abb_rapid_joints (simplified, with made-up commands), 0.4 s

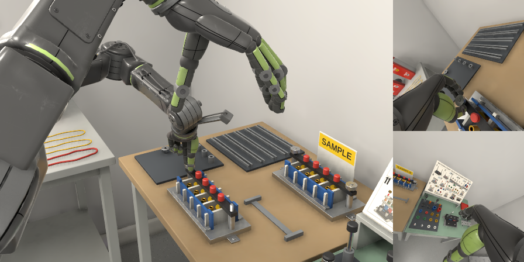R joints 133 50 -83 102 -84 100 -128, 424 -220 1334, 0 0 -100, 100 0 0, 96, tips 15 -12 123, 21 106 124, 4 106 125, -13 107 122, -28 104 102. L joints 82 56 -98 113 61 -110 148, 414 340 931, 0 0 -100, 1 -100 0, 22, tips 15 -28 124, 24 -64 125, 7 -65 125, -10 -40 66, -22 -39 59. Torso joints 464. Base. Camera 345 -737 1542, 7 90 -43, 99 -10 -3
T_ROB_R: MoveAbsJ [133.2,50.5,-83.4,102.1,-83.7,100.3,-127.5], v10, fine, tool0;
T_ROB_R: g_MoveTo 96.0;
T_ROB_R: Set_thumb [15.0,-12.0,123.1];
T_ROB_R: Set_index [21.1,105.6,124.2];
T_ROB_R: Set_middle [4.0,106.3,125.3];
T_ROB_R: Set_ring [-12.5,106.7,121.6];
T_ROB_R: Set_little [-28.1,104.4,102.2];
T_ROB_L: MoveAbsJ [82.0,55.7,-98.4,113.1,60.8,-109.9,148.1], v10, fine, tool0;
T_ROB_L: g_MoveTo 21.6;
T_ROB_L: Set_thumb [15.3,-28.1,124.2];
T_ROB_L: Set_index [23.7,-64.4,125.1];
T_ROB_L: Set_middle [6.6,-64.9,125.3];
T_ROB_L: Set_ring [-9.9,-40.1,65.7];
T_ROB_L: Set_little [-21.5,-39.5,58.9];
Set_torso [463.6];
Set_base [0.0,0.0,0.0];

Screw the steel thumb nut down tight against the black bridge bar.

T_ROB_R: MoveAbsJ [133.3,50.5,-83.4,102.2,-83.7,100.3,-127.4], v10, fine, tool0;
T_ROB_R: Set_thumb [14.9,-12.0,123.1];
T_ROB_L: MoveAbsJ [82.8,58.9,-100.1,117.9,54.5,-105.4,138.0], v50, fine, tool0;
T_ROB_L: g_MoveTo 5.4;
T_ROB_L: Set_thumb [16.4,-40.8,121.0];
T_ROB_L: Set_index [22.5,-59.9,123.9];
T_ROB_L: Set_middle [5.6,-57.9,122.3];
T_ROB_L: Set_ring [-9.9,-40.4,61.4];
T_ROB_L: Set_little [-20.5,-40.5,55.1];
